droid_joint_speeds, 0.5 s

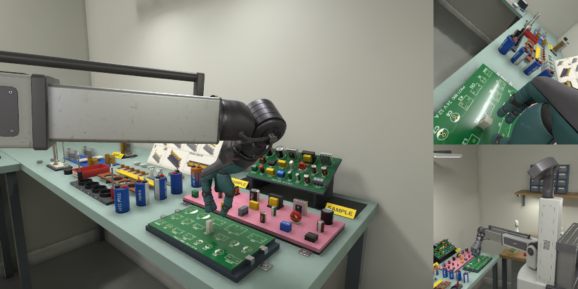R joints 20 85 221 34 -100 -113, 684 -131 61, 1 -1 -100, -7 100 -1, 23, tips 15 28 122, 24 67 123, 6 66 123, -9 31 76, -18 32 66. Torso joints 691. Base. Camera 309 -566 312, 64 75 -18, 76 -65 0

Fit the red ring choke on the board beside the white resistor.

[0.06, 0.01, 0.040, 0.07, 0.75, 1.09, 0.74, 0.000, 0.000, 0.000, 0.000, 0.000, 0.000, 0.000, 0.000, 0.000, 0.000, 0.000, 0.000, 0.000, 0.000, 0.004, 0.000, 0.000, 0.000, 0.000]
